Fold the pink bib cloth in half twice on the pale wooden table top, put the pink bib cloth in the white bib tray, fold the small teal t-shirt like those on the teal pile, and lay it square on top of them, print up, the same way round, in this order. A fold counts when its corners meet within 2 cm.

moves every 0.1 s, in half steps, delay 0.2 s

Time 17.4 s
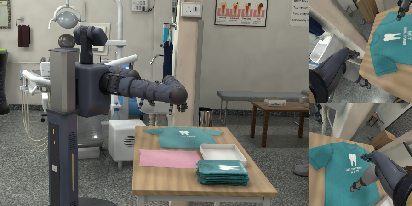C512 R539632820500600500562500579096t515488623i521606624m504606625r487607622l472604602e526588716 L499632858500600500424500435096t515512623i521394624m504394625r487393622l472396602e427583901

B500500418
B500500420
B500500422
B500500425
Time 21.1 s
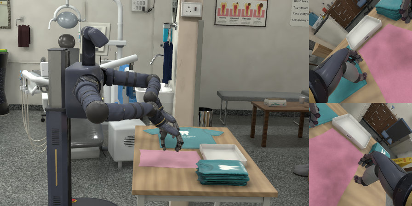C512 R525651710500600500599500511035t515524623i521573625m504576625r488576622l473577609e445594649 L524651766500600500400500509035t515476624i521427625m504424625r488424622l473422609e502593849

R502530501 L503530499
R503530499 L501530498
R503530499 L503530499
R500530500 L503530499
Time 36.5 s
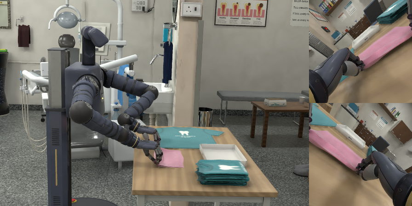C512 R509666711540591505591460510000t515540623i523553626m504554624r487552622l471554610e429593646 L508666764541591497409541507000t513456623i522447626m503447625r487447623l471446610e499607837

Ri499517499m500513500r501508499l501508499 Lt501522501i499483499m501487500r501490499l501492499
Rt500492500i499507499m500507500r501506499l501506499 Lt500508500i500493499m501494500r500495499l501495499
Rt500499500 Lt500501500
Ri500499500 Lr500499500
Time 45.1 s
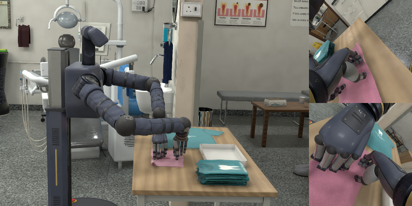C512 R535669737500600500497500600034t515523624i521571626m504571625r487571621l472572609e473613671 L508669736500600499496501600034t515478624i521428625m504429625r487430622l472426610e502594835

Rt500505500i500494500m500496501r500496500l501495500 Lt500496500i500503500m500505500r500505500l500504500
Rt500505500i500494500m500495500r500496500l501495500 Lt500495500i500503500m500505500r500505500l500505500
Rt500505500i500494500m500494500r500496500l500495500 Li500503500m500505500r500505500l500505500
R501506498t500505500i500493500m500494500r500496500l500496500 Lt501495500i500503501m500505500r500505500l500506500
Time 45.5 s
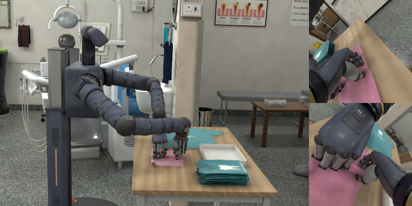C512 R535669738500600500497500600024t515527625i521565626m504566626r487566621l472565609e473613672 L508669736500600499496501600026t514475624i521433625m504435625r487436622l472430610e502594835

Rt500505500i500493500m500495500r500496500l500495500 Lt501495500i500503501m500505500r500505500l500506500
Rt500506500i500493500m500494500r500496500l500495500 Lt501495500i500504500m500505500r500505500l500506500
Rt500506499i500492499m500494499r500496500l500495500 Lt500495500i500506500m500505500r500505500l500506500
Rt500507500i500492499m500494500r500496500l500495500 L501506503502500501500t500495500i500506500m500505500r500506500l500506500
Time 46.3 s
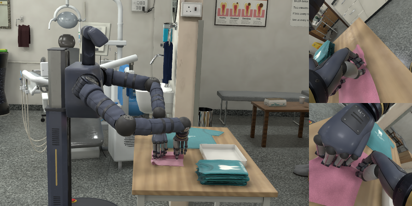C512 R535668738500600500497500600004t515535626i521553626m504553626r487557621l472553609e473613672 L508669736500600500496500600008t514466625i521442626m504445626r487448622l472445609e502594835

Rt502526490i498485494m501493496r500492500 Lt501495499i500508498m500501499l500503500
Rt504539483i498479491m501491495 Lm500501499
Rt505542479i498476489m501489494 Lt502487496m500504498
Lt503473490i498511495m500508497
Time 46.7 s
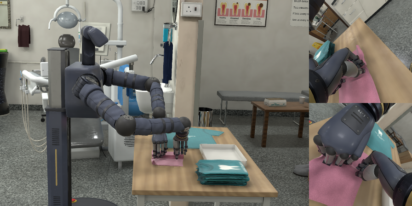C512 R535668738500600500496500600002t515536625i521553626m504551626r487549622l472549609e473613672 L508668736500600500496500600003t514465626i521448626m504447626r487452622l472451609e502594835

Lt505461482i498517492m501512495
Lt506459479i498520490m501512494
hold
Rt505540479i498475488
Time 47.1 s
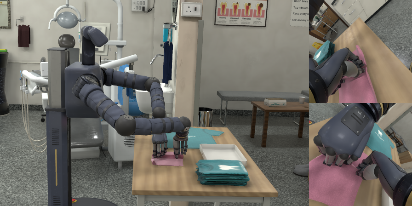C512 R535668738500600501496499600000t515537625i520553626m503552626r487547621l472549609e473613672 L508668736500600500496500600000t513463625i520449626m504448626r487452622l472451609e502594835

hold
Lt507460479m502512494
R500510496 L500508500
hold
hold
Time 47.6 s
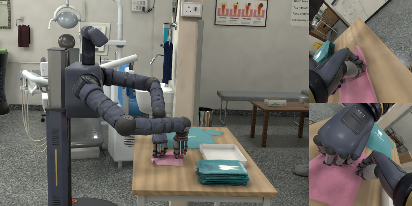C512 R535668738500600501496499600000t516537625i522553627m503552626r487547621l472549609e473613672 L509668736500600500496500600000t513462625i521449626m504448626r487453622l472451609e502594835

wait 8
L499508502
hold
hold
hold
hold
Rt504535482i497479490m501491495r500503501l500503501 Lt506465483i498517492m500509495r500498501l499497501
Rt501515493i499495497m501504498r500508501l498511502 Lt503485493i500501498m499496498r500492501l498490502
Rt499489499i499514499m501518500r498527502l499523501 L499506502t501511499i499483500m499483499r498477501l498478501
R501508498t499479500i499520499m501522501r499526500l500521500 Lt501521500i498478500m500479500r499476500l501475500
Rt499476500i499521499m500519500r500520500l502517498 Lt501524500i498481499m500480500r501482499l502482499
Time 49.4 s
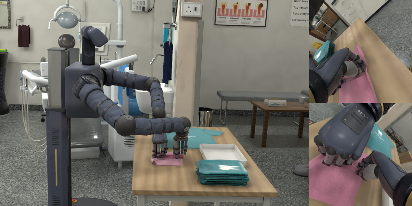C512 R535669738500600500496500600004t516539624i522556626m504558625r487556623l470559611e473613671 L508669737500600500496500600002t514461624i522445625m504442625r487444623l470441611e502594835

Rt500482500i499519499m500512500r501507498l501509499 Lt500516500i499481499r502491499
Rt500489499i499512498m500506499l501505499 L500504500t500508500i499487499m500493500l501497499
Ri499508499m500503500 Lt500505500i500490500r500498500
Ri500504500 Lt500504500i500497500r500499500
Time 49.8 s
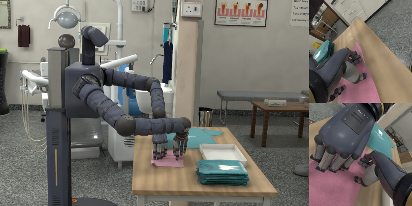C512 R535669738500600500496500600047t515516624i520579624m504577625r487575622l472577610e473613672 L508669736500600500496500600045t515482624i520421624m504424624r488425622l472423610e502594835

Rt500509500i500498501m500499500r500498500l500499500 Lt501493500i501502501m500499501r500501500l500501500
Rt501523497i501489500m500495499 Lt501482498i501509500m500503500
Rt503536491i500482498m500491498 Lt503469493i500516499m500506499
Rt503533489i500482497m500491498l500499500 Lt503467489i500518497m500508498
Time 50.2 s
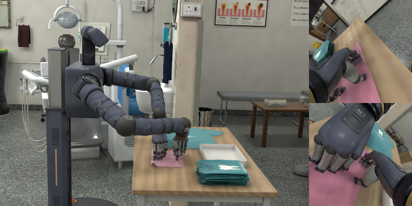C512 R535669738500600500497500600041t515522623i520579625m504576625r487574621l472577609e473613672 L508669736500600500496500600041t515478624i521420625m504423625r488425622l472424609e502594835

Rt502516495i500488498m500493499r500496500l500496500 Lt502482494i500512498m500507499r500504500l500504500
Rt499498503i500497501m500496501r500494500l500493500 Lt499500501i500504500m500504500r500506500l500506500
Rt499491505i500500501r500493500l500493500 Lt499509505i500499501m500502501r500507500l500507500
Rt498490505i500501501r500494500l500494500 L500500500t498511505i500498501r500505500l500505500
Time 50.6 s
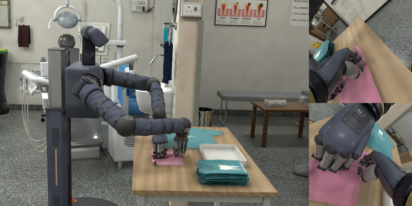C512 R535669737500600500496500600003t517548617i521565623m504567623r487570621l472573609e473613672 L508669736500600500496500600003t517452617i521435623m504432623r488429622l472427609e502594835

Rt499492504r500495500l500495500 Lt499509504i500498501m500501501r500504500l500504500
Rt499494503i500502501m500500501 Lt499507503i500497501m500500501
Rt500495502i500503501 Lt500505502i500497501
Rt500496501r500499500 Lr500501500l500501500
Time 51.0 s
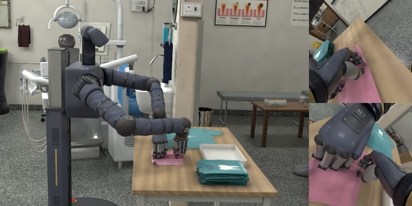C512 R535669737500600500496500600013t516537622i521565624m504566624r487564621l472566609e473613672 L508669736500600500496500600015t515463622i521434624m504433624r488435622l472433610e502594835

Rr500499500l501499500 Lt500503501r500501500l500501500
Rt500497501
hold
Rt500497501 Lt500502501i500498501
hold
Lr500501500l500501500
Lt500501500i500499500m500501500
hold
Rt499495501i500504501m500503501r500502501l499502501 Lt500504501i500497501m500498501r500498500l500498500
Rt499483502i501513502m500513502r500514502l499510501 Lt500516502i500488502m500488502r500487501l499487501
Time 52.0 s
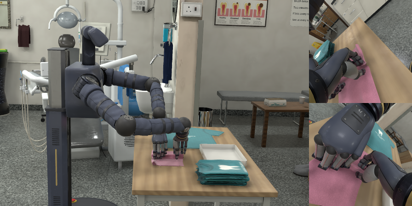C512 R535669738500600500497500600018t516534624i521567625m504566625r487562621l473564609e473613672 L508669736500600500496500600019t515467624i521432625m504433625r488437622l472435610e502594835

Rt499472501i501522501m500521501r500524501l497525499 Lt500528501i500479501m500479501r500476501l499477500
Rt500471500i500523500m500524500r500527499l499524498 Lt500529500i500477500r500473500l498475498
Rt501475498i500519498m500520498l500517498 Lt500525498i500481498m500480499r500482499l501484497
Rt501482498i500513498m500515498r500510499l503506498 Lt500519497i500487498m500483498r500491499l502492497
Rt501488498i500509499m500511498l502503499 Lt500516497i500496499m500485498
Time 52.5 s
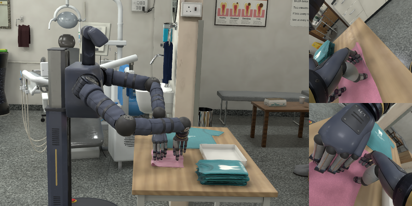C512 R535669737500600500497500600065t515507625i521588626m504587626r487588622l470589609e473613672 L508669736500600500496500600062t515490625i521411626m504416626r488411623l470410609e502594835

Rl501503499 Lt500507498i500501500m500489499
R500500500i500502500l500501500 Lt500497501i500504501
Rt500510502i500494501m500497501r500496500l500498501 Lt500490502i500504501m500502501r500504500l500502501
Rt500523503i500487502m500492502 Lt500483502i500507501m500507501
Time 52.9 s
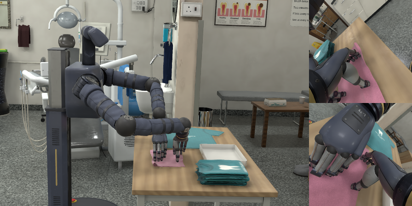C512 R535669737500600500496500600092t516493623i521599625m504599624r487594622l472594607e473613672 L508669737500600500496500600090t515507623i521404625m504401624r488406622l473407608e502594835

Rt501534500i499481501m500489501 Lt501477501i500511501m500510501
Rt501531498i499483500m500490500l500499500 Lt501477500i500511501m500510501r500502500
Rt501518498m500493500r500496500l500496501 Lt501486499i500508500m500507500r500504500l500503501
Rt500509498i500489499m500488500r500488500l500488501 Lt500494499i500506499m500507500r500508500l500507501
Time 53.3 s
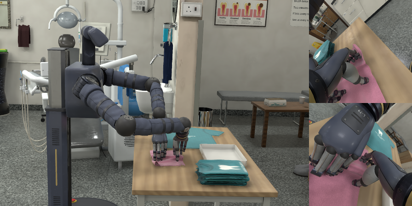C512 R535669737500600500497500600056t516517625i521584626m504591625r487590622l472592608e473613672 L508669737500600500496500600064t515489625i521412626m504408625r488410622l473409609e502594835

Rt499501499m500488500r500483500l500484501 Li500506499m500507500r500510500l500510500
Rt499498500r500486500l500487500 Lt500501500m500506500r500510500l500509500
Rm500494500r500490500l500491500 Li500504500m500505500r500508500l499506499
Rt500496501r500494500l500495500 Lt500501500m500504500l499505500
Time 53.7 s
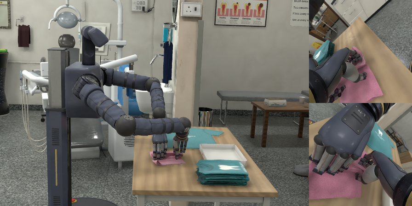C512 R535669738500600500496500600031t516529623i520572625m504578625r487577622l472578610e473613672 L508669736500600500496500600047t515480624i521420625m504417625r488419622l473418609e502594835

Rl500496500 Lr500504500
Rt500497501m500498500r500497500 Lm500503500l500503500
Rl500498500 Lt500501500i500501500r500502500
hold
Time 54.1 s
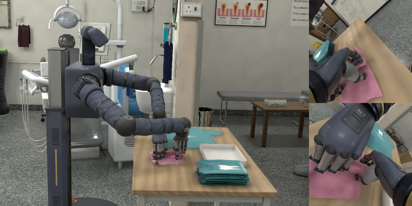C512 R535669737500600500496500600032t516525624i520571625m504573625r487568622l472570609e473613672 L508669736500600500496500600044t515480624i521422625m504422625r488427622l472425609e502594835

Rr500499500 Lr500501500l500501500
Rl500499500
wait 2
R500496500t500497500i501500500r500501500l500501500 L501498503t500502500
R500490500t499494500i501504500m500503500r500506500l500506500 L501490503t500503500i501500500m500499500r500496500l500496500
R500480500t500490500i500508500m500507500r500511500l500512500 L500480500t500505500i501498500m500498500r500493500l500493500
R500472500t500491500i500509500m500507500r501511500l500513500e503482493 L500472500i500497500m500497500r500492500l501493500
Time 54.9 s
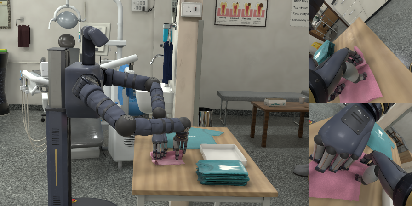C512 R535668737500600500496500600033t515523624i521571625m504573625r487567622l472569610e473613671 L508668737500600500496500600044t515482624i521423625m504423625r488428622l472426609e502594836

R501464498m500505500r500509500 L501464503l500495500e503476503
R500462496 L502462505l500497500e503470510
R499464491 L504464510
R497468486 L505470515
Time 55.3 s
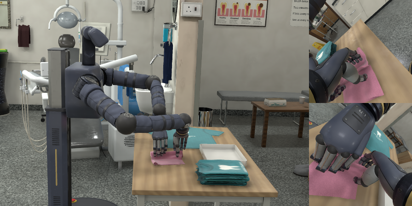C512 R535662737500600500496500600051t515514624i521580625m504580625r487580622l472583610e474609670 L509662737500600500496500600051t515486624i521420625m504420625r488420622l472418609e502589837

R496476483 L508476518
R493488480500502500500 L509486521
R490492477500504500500 L514492525500498500500
R485492472 L513494527500496500500
